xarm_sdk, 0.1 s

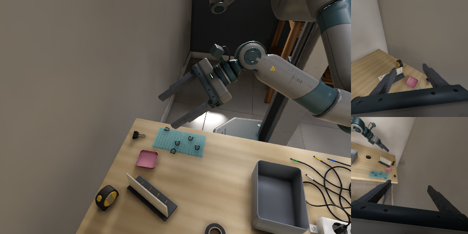R 509 23 442, 46 77 -43, 88 -36 30, 128. L 462 622 295, 76 35 -54, 53 -82 21, 91. Camera 362 1061 739, 13 -68 -72, -98 -18 -1
right.set_servo_cartesian([508.9, 23.4, 442.2, 144.8, -58.2, 98.8])
right.set_gripper_position(850)
left.set_servo_cartesian([461.8, 622.2, 295.4, 158.5, -54.2, 50.3])
left.set_gripper_position(605)

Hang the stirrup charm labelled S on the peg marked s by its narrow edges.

right.set_servo_cartesian([509.1, 23.6, 442.1, 144.6, -58.3, 99.0])
left.set_servo_cartesian([461.4, 603.7, 224.4, 165.0, -52.9, 55.6])
left.set_gripper_position(505)
